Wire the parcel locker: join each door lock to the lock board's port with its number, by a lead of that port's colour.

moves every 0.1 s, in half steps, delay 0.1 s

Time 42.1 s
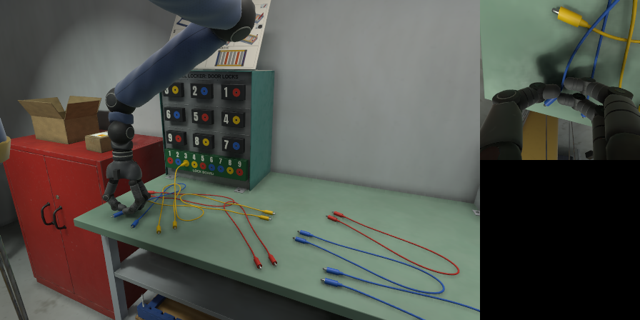C518 R406612456499599489599500487000t500489658i515516659m485506660e492466438

Rt500493500i500504500m500509500
R497498499t500489500i500505501m500514500
Rt500490501i500505501m500514501
hold
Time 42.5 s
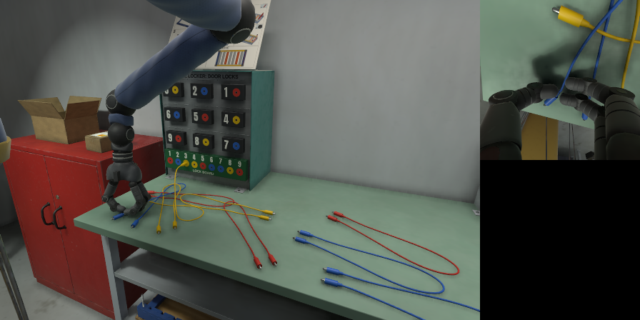C518 R406612456498599490599500487014t500481658i515519660m485515660e492466437

Rm500504500
Rt500499500
hold
hold
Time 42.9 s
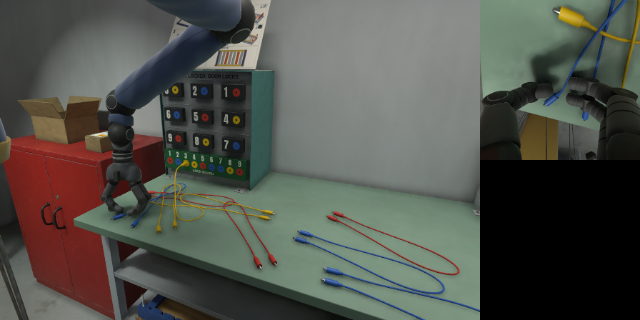C518 R406612456498599490599500487022t500477659i515521660m485521660e492466437

hold
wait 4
R497492499
R497486499
R497476499
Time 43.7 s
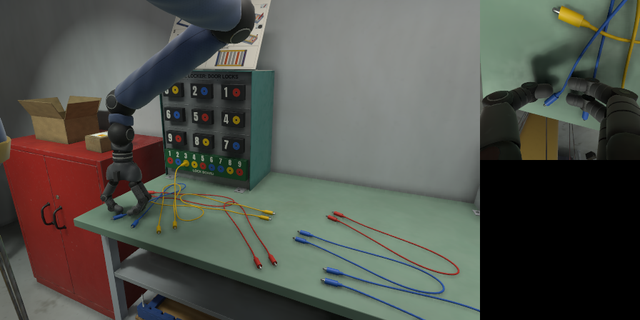C518 R406612456498599490599500487022t500477659i515521660m485521660e493466437

R497468499
R498464501
R498464501
R497478499
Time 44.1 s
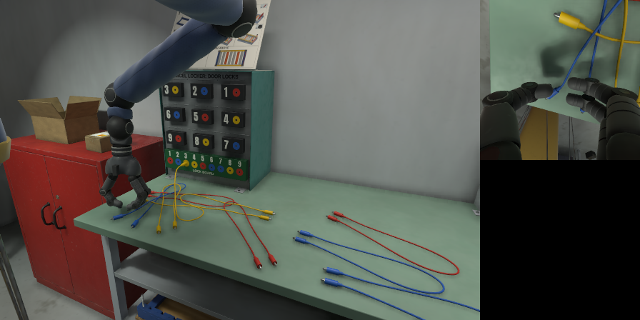C518 R406605456498599490599500487022t500477659i515521660m485521660e494461437

hold
R499498498
hold
hold
R497494499500510500500
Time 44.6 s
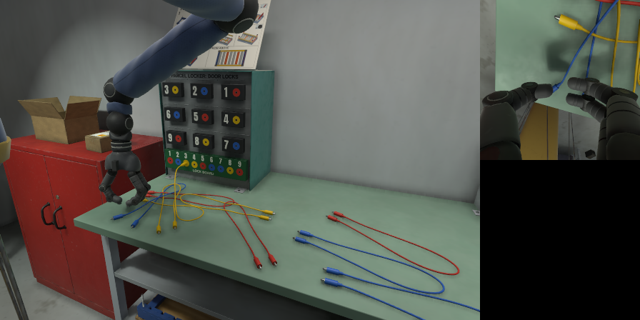C518 R406604456498599490599500487022t500477659i515521660m485521660e494461437

R500488500502522499500
R507484501502538499500
R512484503500554500500
R519498502500564500500
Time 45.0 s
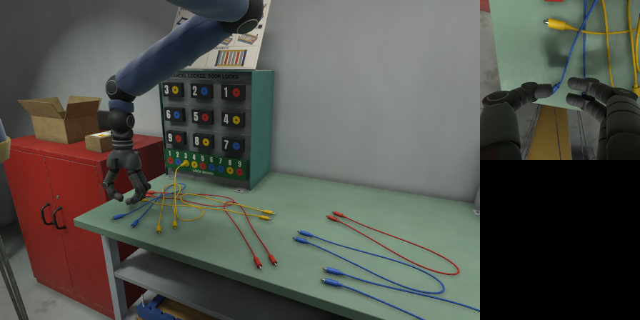C518 R408601456496600491592500462022t500477659i515521660m485521660e499462434

R521514503500566500500
R517522503500560500500
R512520501498548501500e520528482
R504516500500528500500e514520487
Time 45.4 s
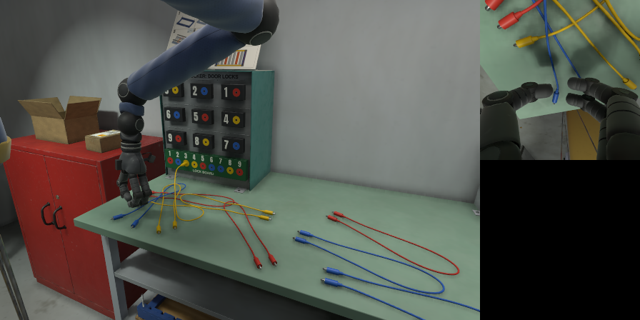C518 R412605457492599493568500427022t500477659i515521660m485521660e506469429

R500508500500512500500e506514493
R497502499500504500500
hold
hold
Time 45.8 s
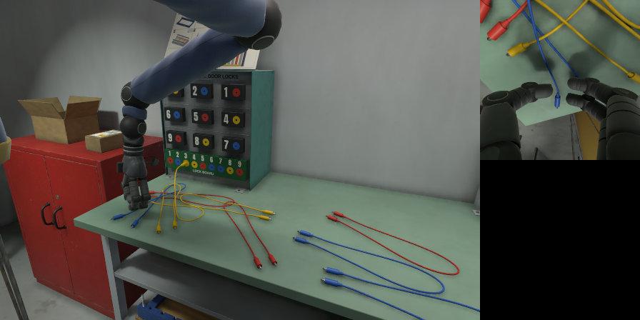C518 R412607457492599493564500423022t500477659i515521660m485521660e507470428

R493502494
R487508491500502500500
R478516486500504500500
R474520483t500505500i500496500m500496500
R475522481502502499500t500506500i500495500m500495500
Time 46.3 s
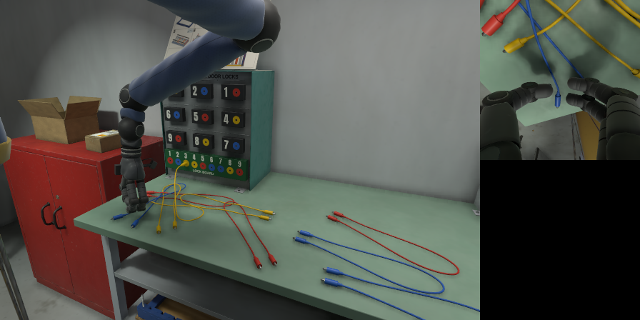C518 R409609455491599493562500422022t500477659i515521660m485521660e505474428

R478522482502502499500i500495500m500495500
R482516486t500504500i500495500m500495500
R488510494i500495500m500495500
Rt500503500i500495500m500495500
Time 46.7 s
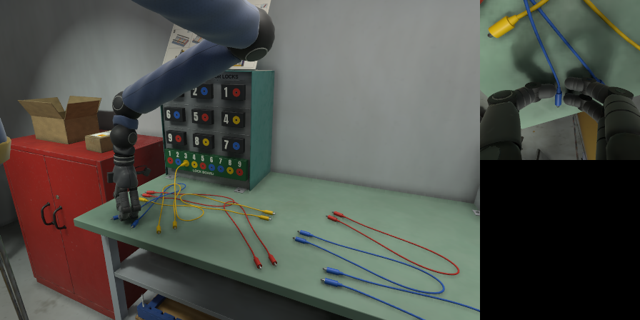C518 R406613452492599494561500421010t500483659i515515660m485515660e503478429

R496500497t500504500i500495501m500495500
Rt500499500i500496501m500500499
Ri500496500m500501499
Rt500503498i500499499m500496498
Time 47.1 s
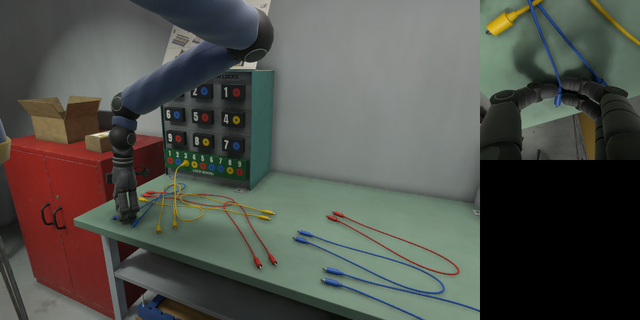C518 R405614452492599494561501421004t500484659i515509660m485513660e503478429

Rt500505498i500499499
Rt500505498m500495499
Rt500505498
Rt500505497i500498499m500495498
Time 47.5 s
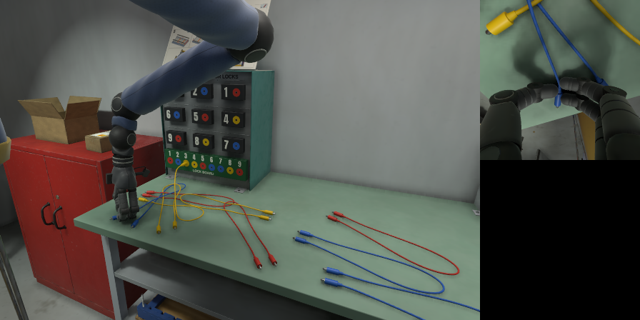C518 R405614452491599494561501421002t500486659i515508659m485512660e503478429

Rt500506497
R498496501i500497499m500494498
R500490500
R500482500499502498500t500507496i500497498m500493497
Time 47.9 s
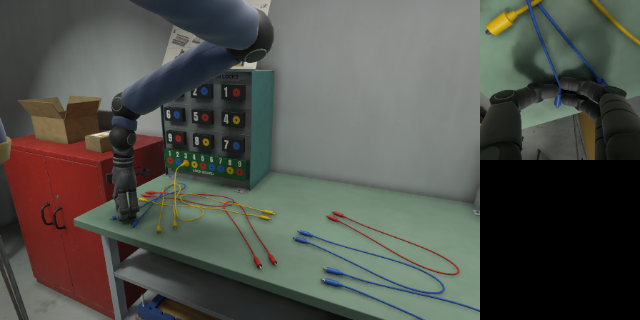C518 R405613452491599494562501421001t500486659i515508659m485512660e503477429

R508468503499510498500
R515456508500522496500t500508495i500496498m500492497
R530450517500540491500
R537450522499556489500t500509494i500495498m500491496e519468493
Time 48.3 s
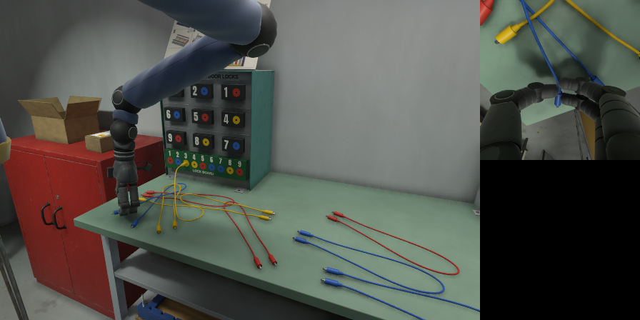C518 R408606453493600495552499415001t500486659i515507659m485512660e506473428

R544450532501570488500
R547450542503578488500t500511494m500490496
R547456548503584488500t500511493i500495497m500490495
R542460555505584487500e497460508
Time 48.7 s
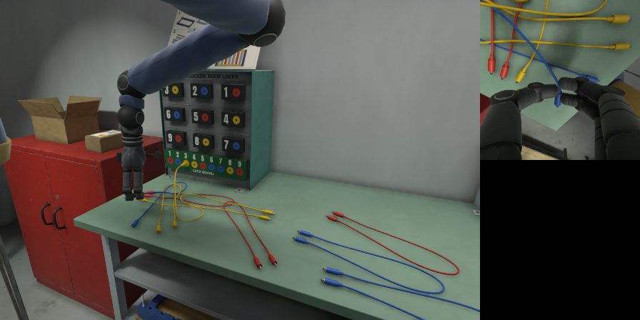C518 R418596461499600498502498400000t500486659i515506659m485511660e510467426

R535466563507584488500t500512492i500494496m500489494e483448519
R526468569510582489500e477460522
R521476572510582489500e470464525
R514482575511582490500e459470531
